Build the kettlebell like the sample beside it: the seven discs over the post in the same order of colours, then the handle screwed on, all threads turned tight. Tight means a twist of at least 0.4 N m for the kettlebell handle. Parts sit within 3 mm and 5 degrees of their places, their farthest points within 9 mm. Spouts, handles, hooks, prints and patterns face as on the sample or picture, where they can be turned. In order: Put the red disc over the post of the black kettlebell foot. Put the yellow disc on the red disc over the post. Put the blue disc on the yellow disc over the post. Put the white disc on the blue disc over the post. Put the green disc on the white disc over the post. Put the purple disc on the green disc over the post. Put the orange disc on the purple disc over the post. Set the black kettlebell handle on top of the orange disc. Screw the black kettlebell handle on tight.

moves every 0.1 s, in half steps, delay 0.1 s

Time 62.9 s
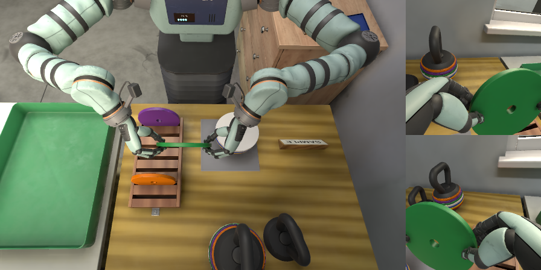C565 R482630302570568520489538408003t512532604i520547605m505548605e394609358 L511630303426565517488462592003t511466603i518451605m504450605e604599357

R571496544534502503500 L575496542536496497500
R569502544534502503500 L571502544536498497500
R565504542534502503500 L569506544536498497500
R561506540534504501500 L565510540536498497500
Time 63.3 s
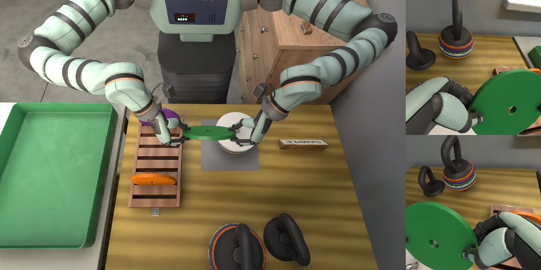C565 R498631312569563537486561422003t512532604i520547605m505548605e406604350 L527631312427560533485439578003t511466603i518451605m504450605e613595366

R559510538534504501500 L561512538538498497500
R551516534534502503500t507536477m498479487 L555516534538498497500
R545518531534500503500 L549520532536498497500t508465477i498521490m500522486
R541522527534502503500 L541524527536498495500
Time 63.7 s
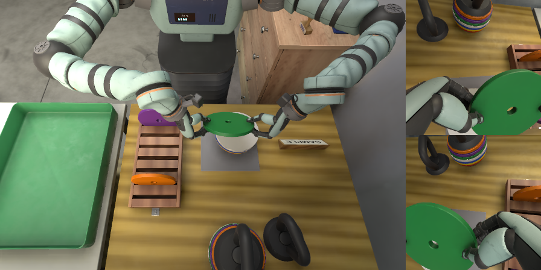C565 R510636320568552551484579441003t512532604i520547605m506549605e417604345 L540635320427550547483421558003t510466603i518451605m504450605e617594371

R535526525534502503500e548524488 L535528523536500495500
R527530519534502503500 L529532521536500495500i496519491
R521534515532502503500 L521536517536498495500
R514532512528500503500 L514534512532498495500
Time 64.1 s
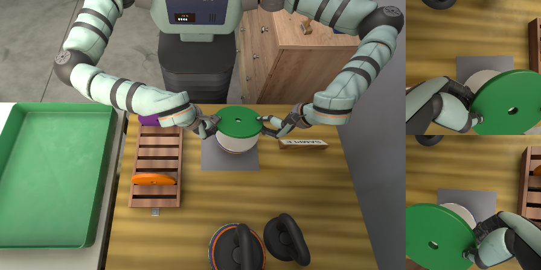C565 R517643324568539563481592465003t511533603i520547605m506549606e426609343 L547643324428538558480408535003t511466603i522452605m504450605e616596369

R508528510526500503500t508536477m497478486 L508530510526500497500
R504518508518500501500 L504520508520500497500
R502510506510500500500 L500510506512500498500
L498502504
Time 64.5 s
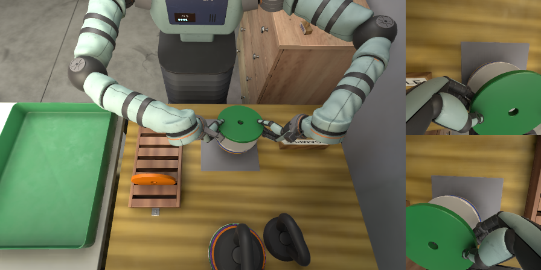C565 R519648325567530568480596479003t511533603i520547605m506549606e431612342 L548648325428530563478404520003t510466603i522452605m504450606e614599366

hold
Lt509465478m499523485
hold
R498496502
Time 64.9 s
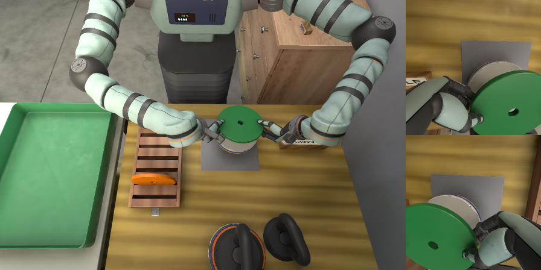C565 R519648325567529568480596479003t511533603i520547605m506549606e431612342 L548648325429530563478404520003t511466603i522452605m505450606e614599366

R496500504 L496498504
R494502506t509536477i495478488m497477485 L494502506
R496504504 L494504504
R498508504 L496506502
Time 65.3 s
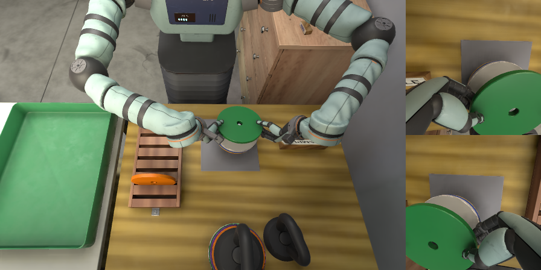C565 R518650325567530568480596479003t512533604i520547605m506549606e430613343 L548650326429530563478404520003t511466603i522452605m506450605e614600366

R498510504 L498510502
R498512502 L498512504
R498512502 L496512504t509466477i494519490m498524484
R498510502 L496510502
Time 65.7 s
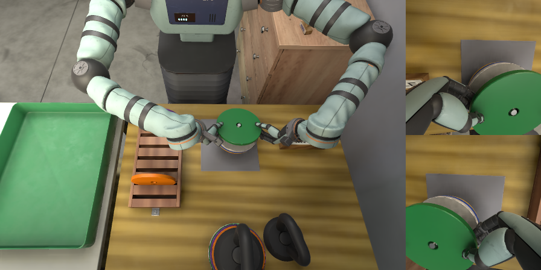C565 R518654325567530568480596479003t512533604i520547605m506549606e431615343 L548653325429530563478404520003t511466603i522451605m506450605e613602366

R498504504 L498504502
Lt510466478i496521489
hold
hold
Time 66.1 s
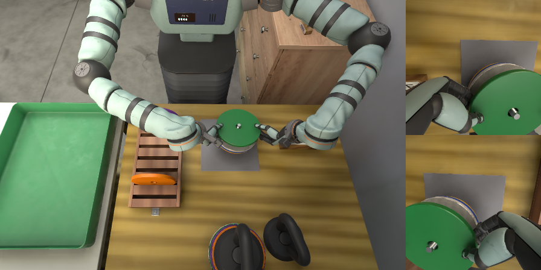C565 R518655325567529568480596479003t512532604i520548605m506549606e431616343 L548655325429529563478404520003t511466603i520451605m505450605e613603366

R498496502494500506500t507528485i497483492m498482489 L496496504496500494500t508473486i496516493m499519489
R500494502488500512500t502510496i499494498m499493497 L496494504490500488500t502490496i498505498m500507497
R500492504485500517500t500499500i501500500m501500500 L494494504485500482500t499500500i499499500m500499500
R500494506481500519500t501498500i502500500m501500500 L494494504481500479500t500501500i501499500
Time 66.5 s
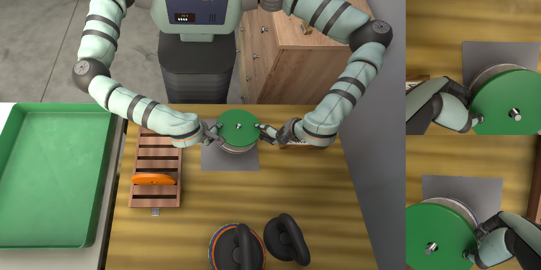C565 R519655325564540565472592472005t511533603i519550606m506551607e432613342 L548655326431539561471408526005t511467603i520449605m505448606e613600366

R498494506481500519500t501497500i500500499m500500499 L496494506481500479500t501502500i500499500m499499500
R496496504483500517500t501497500i500501499m499500499 L500496506483500483500t501503500i500499500m500499499
R490498504490500510500t500494500i500504499m499503498 L506500504490500488500t501507500i500496499m500496499
R484500505496500504500t500494501 L512502504i500496499
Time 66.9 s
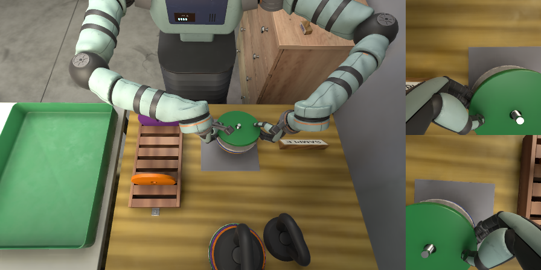C565 R518656326559554560462584461013t512529603i520554606m506556607e433608342 L548656326437555556460416537012t511470603i521446606m505445606e614597367

R480500503t501495501i500502499m499500498 L514500504t501505501i499497499m500498498
R478500503m499499498 L516500503t501503501i499498500
R478502501i500499499m499498499 L520502503
R478498501m500499500 L520498501m500502500
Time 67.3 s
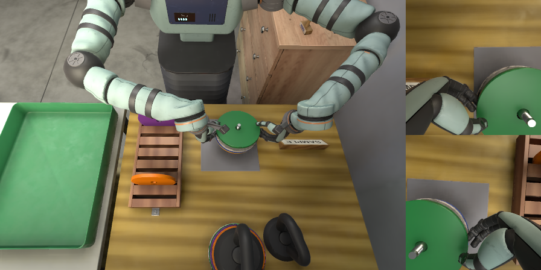C565 R514657326559555560462584461019t513524604i520557605m505555604e430608342 L552657326438555556459416537019t512475604i520444605m505443604e616597369

R480482503494498498500i500498500 L512478502494502502500m500503501
R480466503486498496500 L502456504486504504500i500501500
R470448507476496495500 L490438506476506505500i500503500
R458438509468492493500 L478432509468506505500
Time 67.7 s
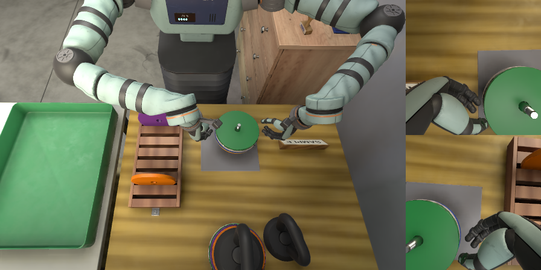C565 R509650326559559554464580451018t513524604i520555605m505555605e422604343 L553649326437559551463420546019t512476604i520443605m505445605e619594373

R448444514466492493500e433482520 L462446511466506507500
R442454516468492493500 L450464512466508509500
R436464516468492493500 L442476510466508509500
R432470516468492493500 L438484510464508507500
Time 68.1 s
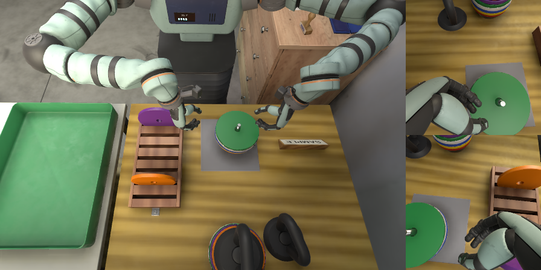C565 R497641328560569541472566430018t513524604i520555605m505555605e405600349 L543641328436567538470433568018t512476605i520445605m505446605e621591377

R431474518468492493500 L434488514464508507500
R429478520468492493500 L432490516464508509500
R427484518468492493500 L430496516464508509500
R424490516468492491500 L430500514464508509500
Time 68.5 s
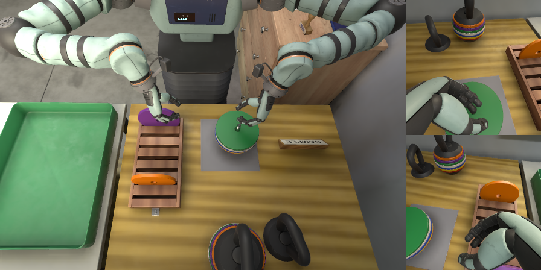C565 R481637332562574525480547414018t513524604i520555605m505555605e387599363 L528640330434572523478453586018t512476605i520445605m505446605e619594374

R420498517468492491500 L428502514464508509500
R420502517466494493500 L428502514464508507500
R422506515466494493500 L428502516464506507500
R424510514468492493500 L430506516466506509500
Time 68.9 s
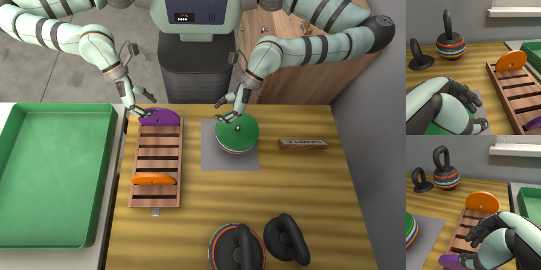C565 R463637334566575509487523404018t513524604i520555605m505555605e371597387 L512641333431572507486477596018t512476605i520445605m505446605e612603365

R430518512468492493500 L430518514468508509500
R438530510466494493500 L430532514470506507500
R456548507472494493500 L434544512474504507500e441588478
R472562507480494495500 L438552512478504505500e444596494
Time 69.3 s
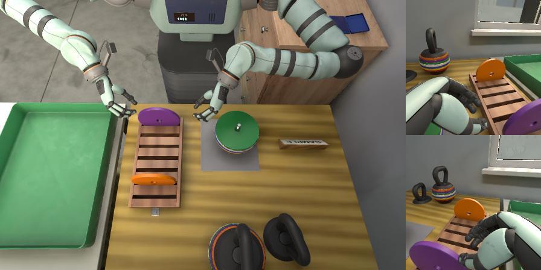C565 R450645335569572495493500400018t513524604i520555605m505555605e366590404 L497648335427569495491498600018t512476605i520445605m505446605e600621358

R486558504488496496500 L454544509484504503500e458590509
R498544504494500498500 L472528507490502502500
R502522504 L488512504
R502504504498500502500
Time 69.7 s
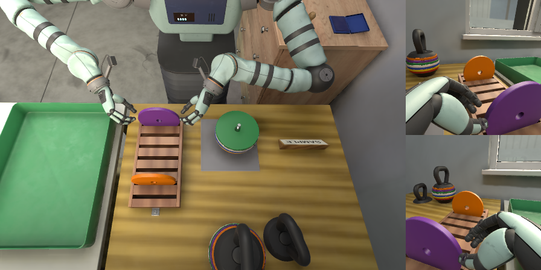C565 R448655336571570492494494400018t513524604i520555605m505555605e365599406 L489655336426567491493506600018t512476605i520445605m505446605e593634359

hold
hold
R514510502 L488510500
R526522501 L474520501
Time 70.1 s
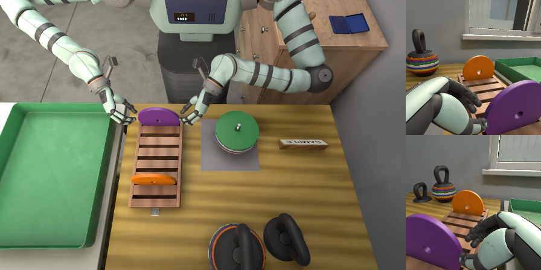C565 R449656336570571491494494400018t513524604i520555605m505555605e365602405 L488656336426567491493506600018t512476605i520445605m505446605e592635359

R526522501 L472522503
R522518503 L478518503
R516510503 L490508502
hold
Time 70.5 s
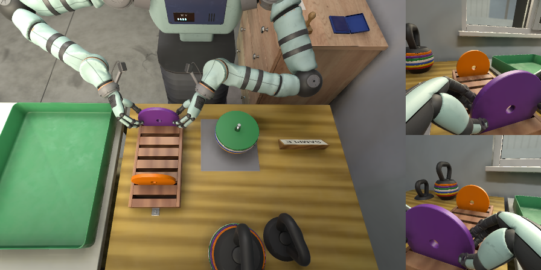C565 R454661336570571491494494400018t513524604i520555605m505555605e366611403 L483661336426567491493506600018t512476605i520445605m505446605e587640359

hold
hold
L500498502
hold
R500496502
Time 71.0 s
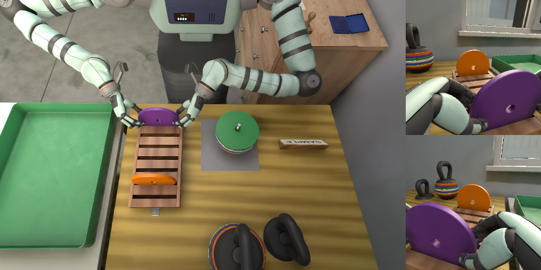C565 R454661336570571491494494400018t513524604i520555605m505555605e366611403 L483661336426567491493506600018t512476605i520445605m505446605e587640359

hold
R500498502
hold
hold
hold
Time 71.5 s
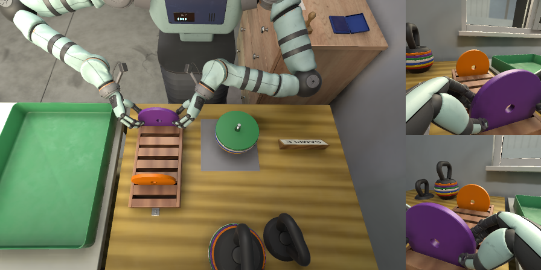C565 R454661336570571491494494400018t513524604i520555605m505555605e366611403 L483661336426567491493506600018t512476605i520445605m505446605e587640359

Rt500504500i500496500m500496500 Lt500495500i500504500m500505500
hold
Rt500504500i500496500m500496500 Lt500495500i500504500m500506500
Rt500504500i500496500m500496500 Lt500495500i500505500m500506500
Rt500504500i500496500m500496500 Lt500495500m500501499
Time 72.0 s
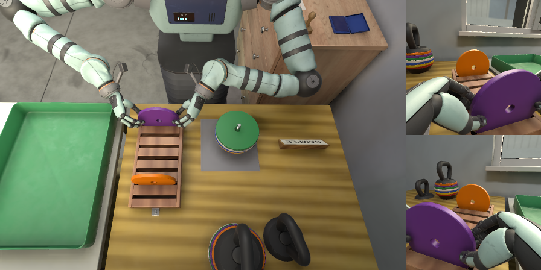C565 R454661336570571491494494400009t513528604i520550605m505550605e366611403 L483661336426567491493506600008t512471605i520450605m505451606e587640359

Rt500504500i500496500m500496500 Lt501500500i500505500m500500499
Rt500506498i499497499m500498499 Lt501491497i499503499m500506498
Rt502522490i498490496m499491495 Lt503476489i498511495m499514494
Rt505535479i496483491m499484490 Lt505463478i496518491m498520489
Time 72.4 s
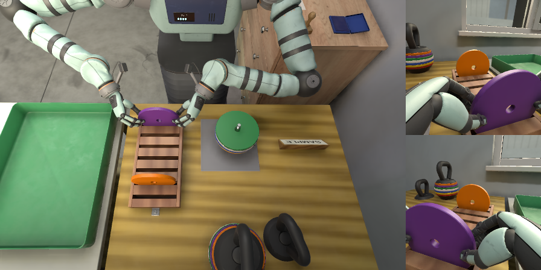C565 R454661336570571492494494400005t513530604i520548605m505548605e366611403 L483661336426567491493506600005t513470605i520452605m506452606e587640359

Rt506538476i496481490m499482489 Lt506460474i496520490m498521487
Ri495480490m499481489 Lm498521487
hold
hold
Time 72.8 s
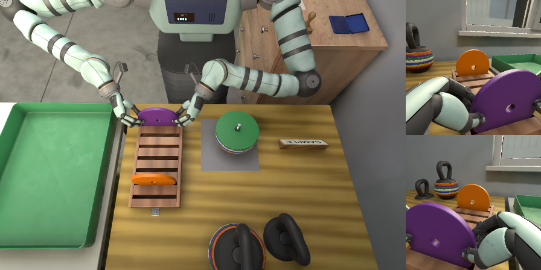C565 R454661336570571491494494400003t513532604i520548605m506548605e366611403 L483661336426567491493506600003t513468604i520452605m506453606e587640359

Li495520490
hold
R502490504 L502490502
R502478504 L502478502
R502456502500500500500 L504456502500500502500e502476486
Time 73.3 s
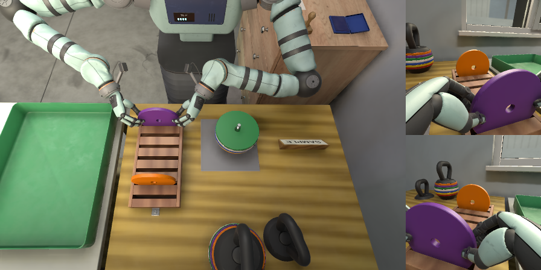C565 R454659336570571492494494400003t513532604i519548605m506548605e366609403 L483659336426567491493506600003t512468604i520452605m505453606e587639359

R506434502502500500500 L508434502e501460478
R514422496506500500500 L518422495506500500500e509448478
R528422487512502500500 L532424487514498500500e523436483
R543430479520502499500 L545432481520498501500e542424493
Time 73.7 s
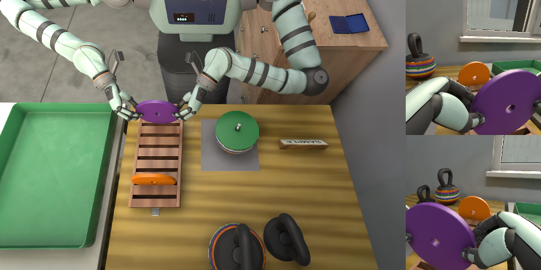C565 R457645334571571495493499400003t513532604i519548605m506548605e367598398 L486645334426567494492500600003t513468604i520452605m505453606e590629354

R557440472526502501500 L561440474526496501500e558418504
R567446470530504501500 L571446470530496499500
R571450472532504501500 L575452470532496499500
R573458478532502501500 L577460475534496499500
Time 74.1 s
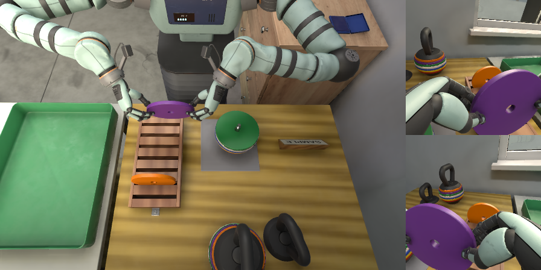C565 R471634328570571509491522403003t512532604i519548605m506548605e375600379 L500634328426567507490478597003t512468604i520452605m505452606e603611357

R576472486534502501500 L578470483534496499500
R576484492534504503500 L578482489534496499500
R576492496534504503500m498480488 L578494495536496499500
R574498498534504503500 L576500498536498499500
